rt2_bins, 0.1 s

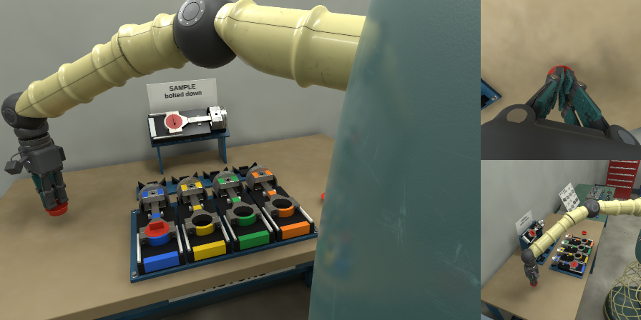R 901 260 71, 2 0 -100, 90 43 1, 4. Base. Camera 61 227 473, 77 -49 -41, -55 -83 -4

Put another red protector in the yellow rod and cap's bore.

0 116 117 135 128 127 121 255 128 128 128
